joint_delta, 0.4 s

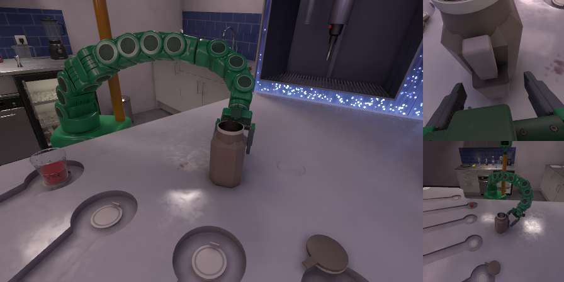R joints -54 19 -17 9 -31 29 99, 433 700 1018, 74 -17 -65, -22 -98 0, 94. Camera 1024 631 1370, -87 1 -49, -1 100 4

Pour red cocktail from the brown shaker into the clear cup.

R458497503481503533480500
